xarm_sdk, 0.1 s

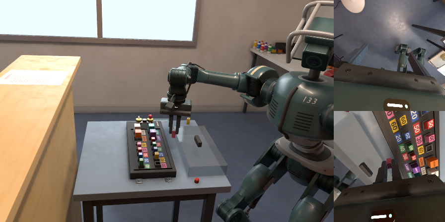R 499 -211 113, -1 -1 -100, 80 -60 0, 13. L 392 408 261, 0 0 -100, 0 -100 0, 110. Base. Camera 1067 557 620, -52 -75 -41, -84 54 6
right.set_servo_cartesian([499.1, -211.4, 112.7, -179.9, 0.5, 53.3])
right.set_gripper_position(98)
left.set_servo_cartesian([392.0, 407.8, 261.1, -180.0, 0.0, 0.0])
left.set_gripper_position(850)
base.move(0.0, 0.0, 0.0)

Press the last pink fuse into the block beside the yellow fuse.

right.set_servo_cartesian([547.5, -181.1, 111.7, -180.4, 0.0, 57.8])
right.set_gripper_position(0)
left.set_servo_cartesian([391.7, 407.8, 261.0, -180.0, 0.0, 0.0])
base.move(0.1, -0.1, 0.0)
